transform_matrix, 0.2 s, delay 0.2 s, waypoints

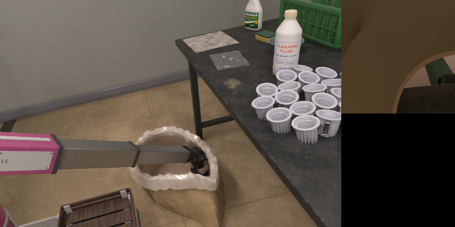R 811 421 68, 5 3 -100, 53 -85 0, 78. Camera 554 -639 1263, 11 83 -55, 97 -22 -14
matrix: 0.848 0.527 0.050 0.811 0.526 -0.850 0.033 0.421 0.059 -0.001 -0.998 0.068; gripper: 0.078

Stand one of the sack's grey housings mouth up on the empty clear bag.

matrix: 0.841 0.527 0.121 0.843 0.522 -0.850 0.076 0.438 0.143 -0.001 -0.990 0.053
